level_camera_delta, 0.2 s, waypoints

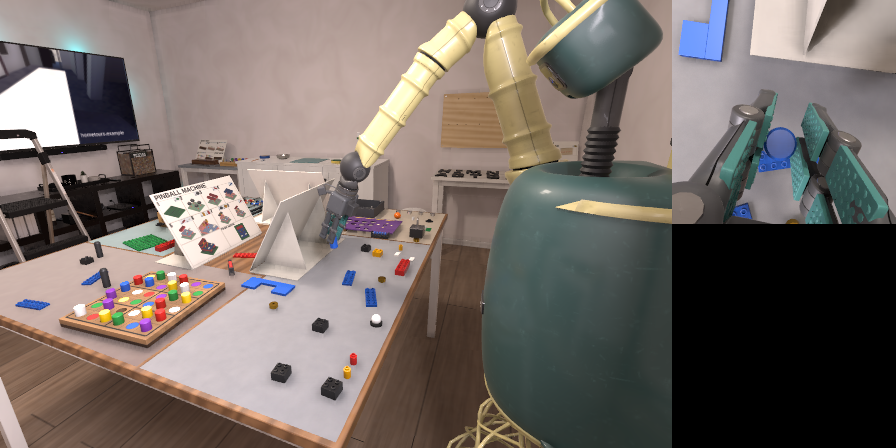R -25 357 1020, -33 92 21, 55 0 84, 23. Base. Camera 520, -1 30 95, 100 3 0

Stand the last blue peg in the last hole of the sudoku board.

R499500499500500500492 B500500607
